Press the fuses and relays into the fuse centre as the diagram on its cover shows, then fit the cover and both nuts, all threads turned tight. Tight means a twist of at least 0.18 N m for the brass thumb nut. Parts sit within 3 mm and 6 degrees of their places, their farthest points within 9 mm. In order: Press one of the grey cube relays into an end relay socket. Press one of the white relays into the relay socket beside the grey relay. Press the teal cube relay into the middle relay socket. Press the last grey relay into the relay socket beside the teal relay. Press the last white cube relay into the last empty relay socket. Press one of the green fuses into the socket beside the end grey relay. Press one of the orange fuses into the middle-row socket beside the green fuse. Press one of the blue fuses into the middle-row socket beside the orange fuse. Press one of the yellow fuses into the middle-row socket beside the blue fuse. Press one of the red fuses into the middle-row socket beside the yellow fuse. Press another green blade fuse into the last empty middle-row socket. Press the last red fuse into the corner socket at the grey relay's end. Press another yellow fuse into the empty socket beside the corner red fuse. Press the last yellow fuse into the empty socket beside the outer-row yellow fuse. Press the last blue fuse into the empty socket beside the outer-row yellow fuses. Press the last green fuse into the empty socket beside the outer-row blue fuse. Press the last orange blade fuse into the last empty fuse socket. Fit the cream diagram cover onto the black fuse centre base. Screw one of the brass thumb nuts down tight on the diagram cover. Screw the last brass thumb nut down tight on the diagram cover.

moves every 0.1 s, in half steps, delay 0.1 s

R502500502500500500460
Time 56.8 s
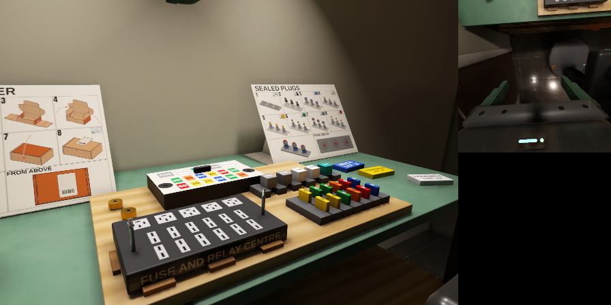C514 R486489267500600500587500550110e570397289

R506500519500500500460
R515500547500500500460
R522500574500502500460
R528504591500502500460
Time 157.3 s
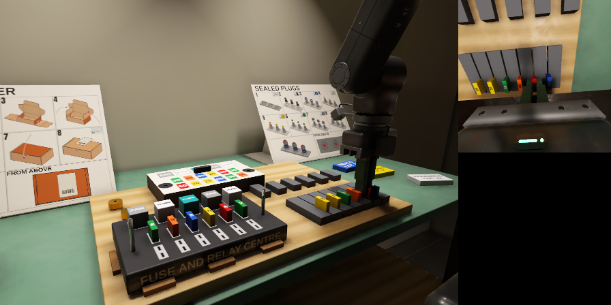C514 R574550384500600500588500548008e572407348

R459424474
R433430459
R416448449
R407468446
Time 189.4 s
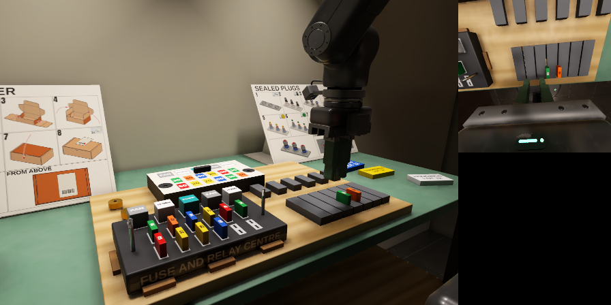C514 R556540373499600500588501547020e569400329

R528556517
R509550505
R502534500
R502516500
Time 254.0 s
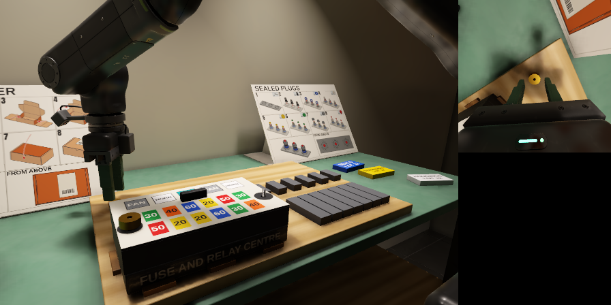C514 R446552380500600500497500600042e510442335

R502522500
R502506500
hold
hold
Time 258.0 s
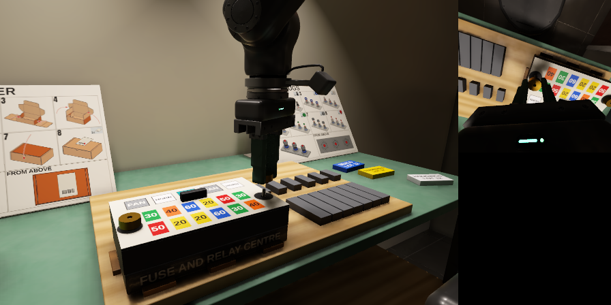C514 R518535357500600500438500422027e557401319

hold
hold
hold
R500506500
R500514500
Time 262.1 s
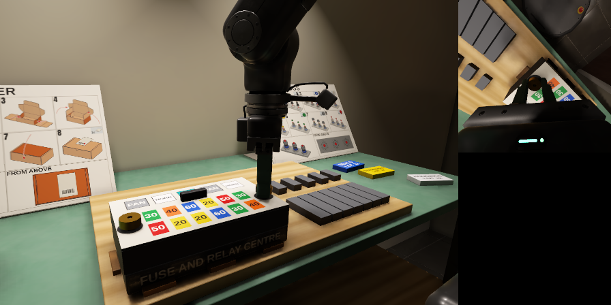C514 R518540357500600500479500402026e553404321

hold
R502502500500500500510
R502502500500500500507
hold
hold
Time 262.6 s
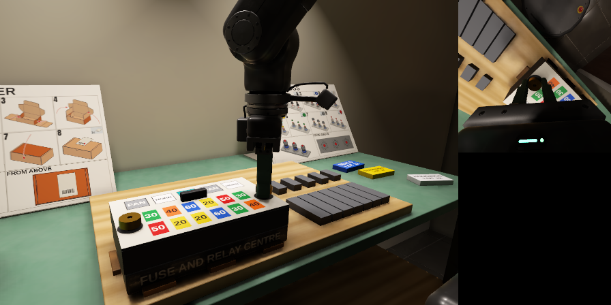C514 R518540357500600500478500402036e553404321

R502500500500492500500
R502500500500450500500
R500498500500406500500
R500498500500384500500
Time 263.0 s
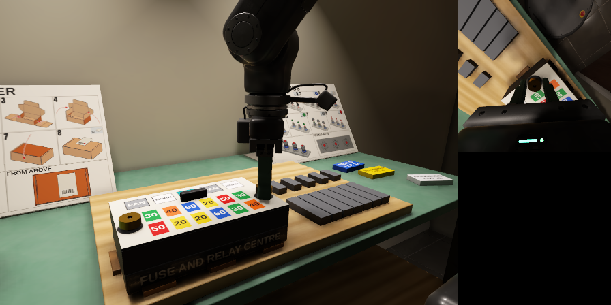C514 R518541357500600500493500400033e552404321

R502498500500380500500
R502500500500380500500
R502500500498380500500
R502500500498380500500
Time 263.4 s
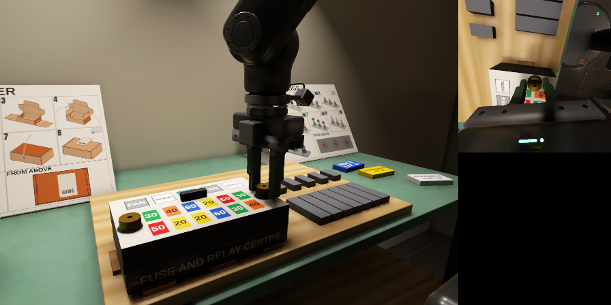C514 R518541357500600500573500431033e552404321

R502498500500380500500
R502498498500380500500
R502500498500380500500
R500500500500380500500
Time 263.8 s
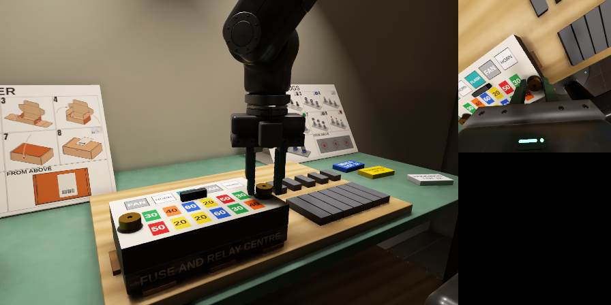C514 R518541357500600500599500514033e553404321

R500498500500380500500
R502498500500380500500
R502500500500380500500
R502500500500380500500
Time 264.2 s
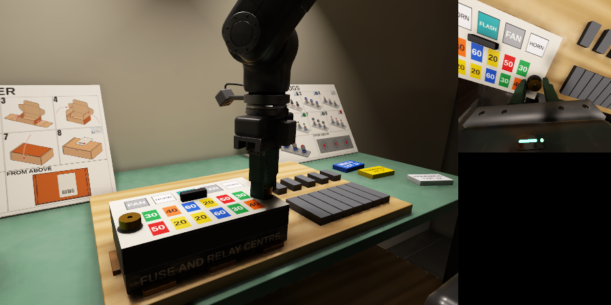C514 R518541357500600500551500586033e552404321

R502500500500380500500
R502498500500380500500
R502498500500380500500
R502498500500380500500
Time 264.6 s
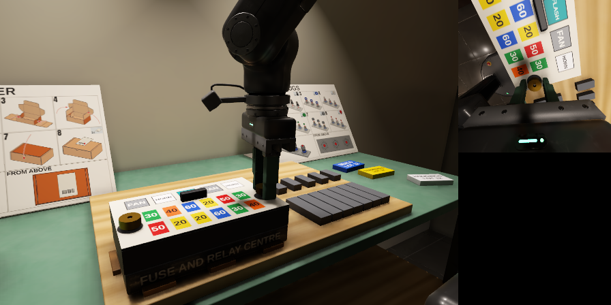C514 R518541357500600500464500593033e552404321

R502500500500380500500
R502500500500380500500
R502500500500382500500
R502498500500382500500
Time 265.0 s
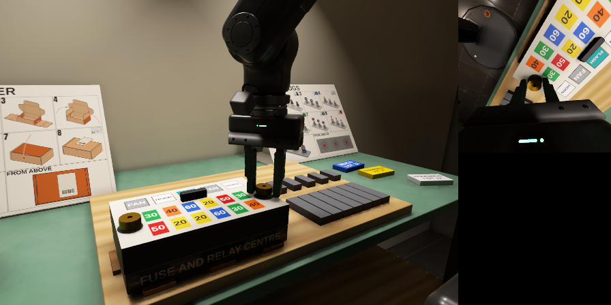C514 R518541357500600500405500530033e552404321

R500498500500380500500
R500500500500380500500
R502500500500388500500
R502498500498430500500
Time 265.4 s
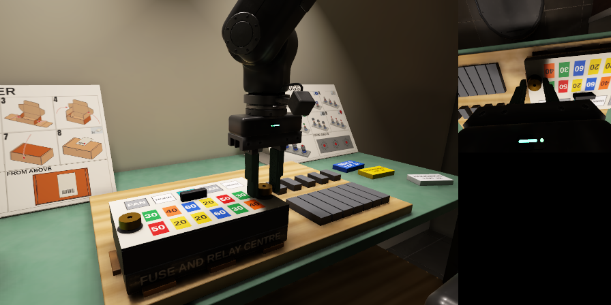C514 R518541357500600500416501445033e552404321

R502498500498474502500
hold
hold
R502500498502500500467
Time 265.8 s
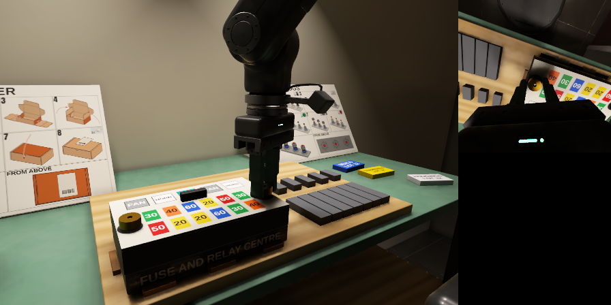C514 R518541357500600500438499422033e553404322

hold
hold
hold
hold
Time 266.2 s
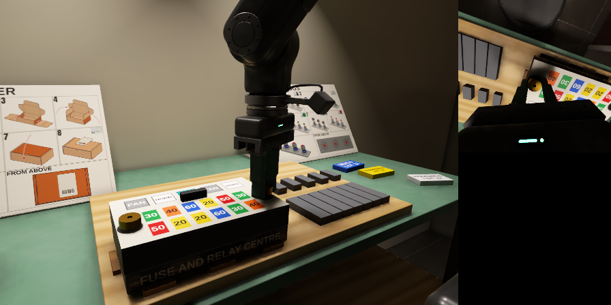C514 R518541357500600500438500421027e552404321

hold
R502498500500510500500
R502498500500550500500
R502498500500594500500
R502498500500616500500
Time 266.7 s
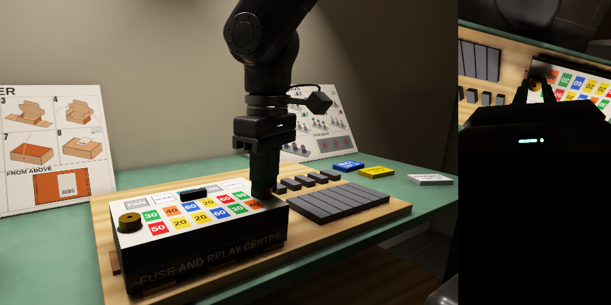C514 R518541357500600500426500432027e552404321

R502498500500620500500
R502498500500620500500
R502498500500620500500
R502498500500620500500
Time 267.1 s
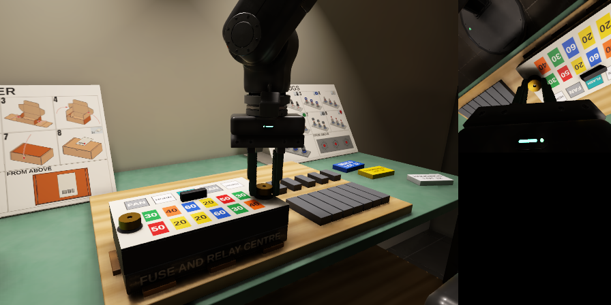C514 R518541357500600500401500513027e552404321

R502498500500620500500
R502498500500620500500
R502498500500620500500
R502498500500620500500
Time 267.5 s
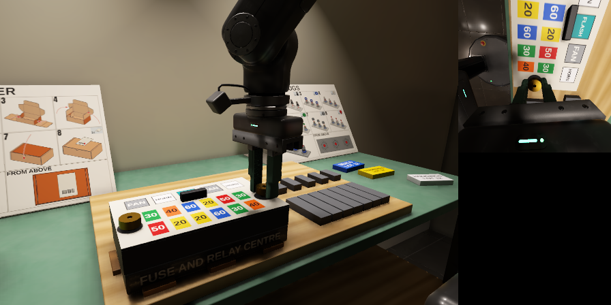C514 R518541357500600500448500586027e552404321

R502498500500620500500
R502498500500620500500
R502498500500620500500
R502498500500620500500
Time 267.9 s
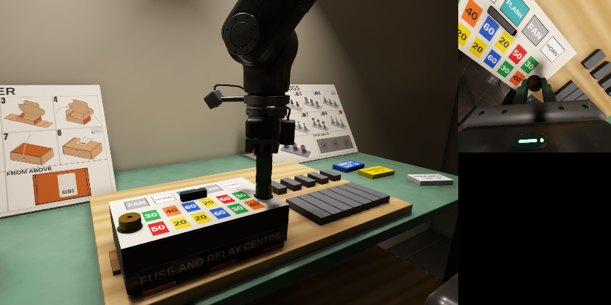C514 R518541357500600500535500594027e552404322

R502498500502620500500
R502498500502620500500
R502498500500620500500
R502498500500620500500
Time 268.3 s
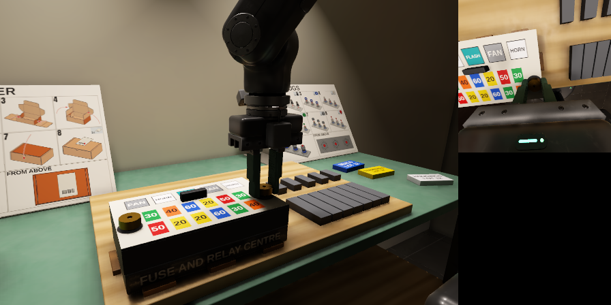C514 R518541357500600500595500531027e552404322

R502498500500620500500
R502498500500620500500
R502498500500620500500
R502496500500620500500
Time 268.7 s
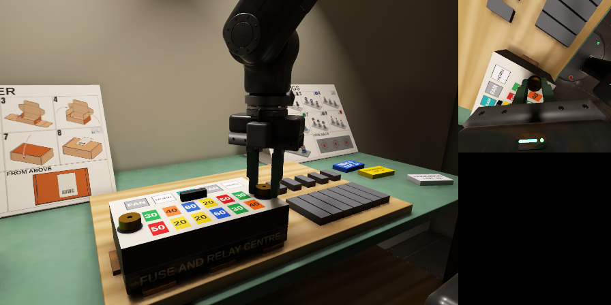C514 R518541357500600500584500445027e552404322

R502496500500620500500
R502496500500620500500
R502496500500612500500
R502496500500570500500
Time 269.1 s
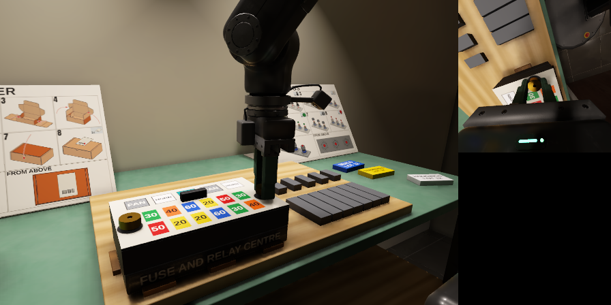C514 R518541357500600500510500400027e552404321

R502496500500526500500
hold
hold
hold
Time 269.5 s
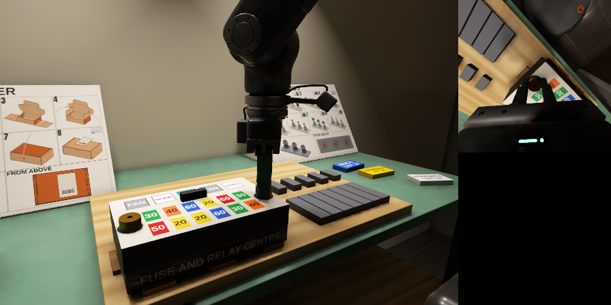C514 R518541357500600500478500402027e552404321

hold
hold
R500494500
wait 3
R502496498500500500510
R502496498500500500506
hold
hold
R502498500500474500500
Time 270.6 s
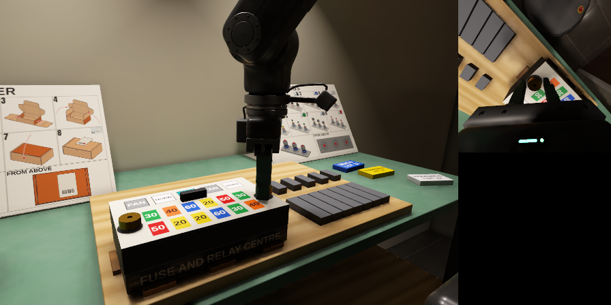C514 R518541357500600500478500402033e553404321

R502500500500426500500
R502500500500392500500
R502500500500382500500
R502498500500380500500
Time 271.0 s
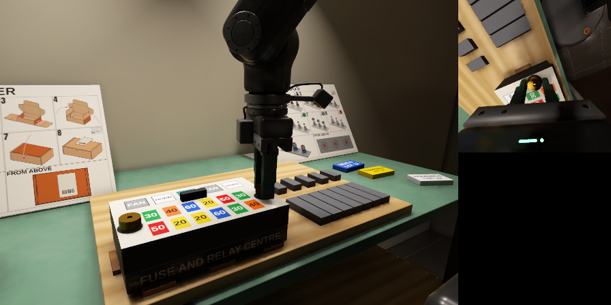C514 R518541357500600500525500403033e553404321

R502498500500380500500
R502498500500380500500
R502500500500380500500
R502500500500380500500
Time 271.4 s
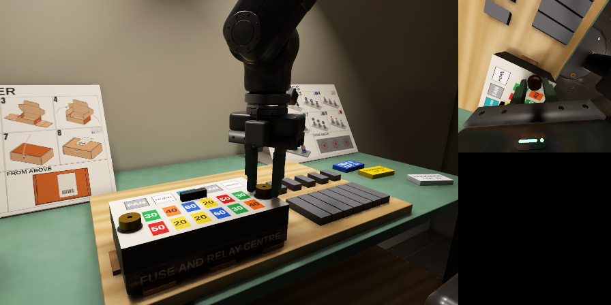C514 R518540357500600500591500459033e553404321

R502500500500380498500
R502498500500380500500
R502498498500380500500
R502498500500380500500
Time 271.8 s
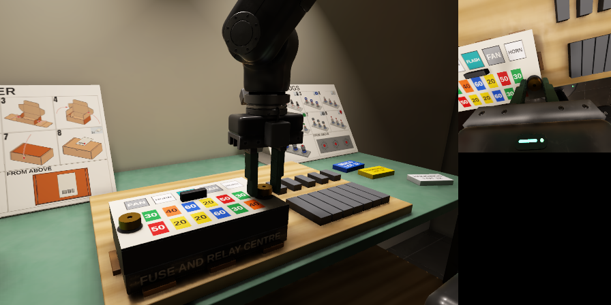C514 R518541357500600500589500546033e553404321

R500500500500380500500
R502500500500380500500
R502498500500380500500
R502498500500380500500
